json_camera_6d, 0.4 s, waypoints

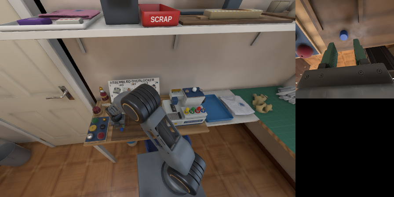R -203 197 727, 1 68 73, 99 -9 7, 39. Base. Camera 748, 0 -68 -73
{"arm": {"position": [-0.203, 0.197, 0.727], "rotation": [-0.109, -0.725, 0.680, 0.994, -0.089, 0.065], "gripper": 0.039}, "base": [0.000, 0.000, 0.000]}

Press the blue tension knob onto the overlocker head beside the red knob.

{"arm": {"position": [-0.205, 0.206, 0.736], "rotation": [-0.110, -0.726, 0.679, 0.994, -0.083, 0.072], "gripper": 0.039}, "base": [0.000, 0.000, -0.001]}
